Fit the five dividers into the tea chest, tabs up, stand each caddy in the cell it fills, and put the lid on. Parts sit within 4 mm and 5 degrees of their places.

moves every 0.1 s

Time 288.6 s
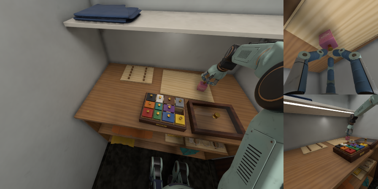C551 R619614374511593534485468594017t500481644i513507643m486508644e576531278

R500500499495514509500
R500501499496512507500t500496502
R500500500497510506500
R500500500498507504500m499501500
R500500500498505503500
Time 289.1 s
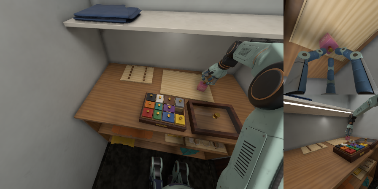C551 R619615373504597525512475596027t500478646i519511647m482511647e578535281

R500500500
hold
hold
hold
hold
R499503502496500500500t500505500i496497500m504497500
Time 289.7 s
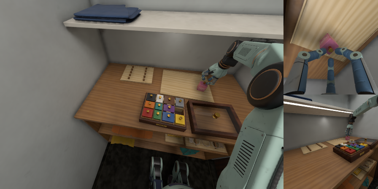C551 R619615373504597523515476596027t500478646i519511647m481511647e578536282

R499507504491500501500
R500511505487500502500t500505500i495497500m505497500
R500513504486500502500t500505500i495498500m505497500
R500511502489500501500t500505500i495498500m505497500
R500507501492500501500t500505500i495497500m505497500
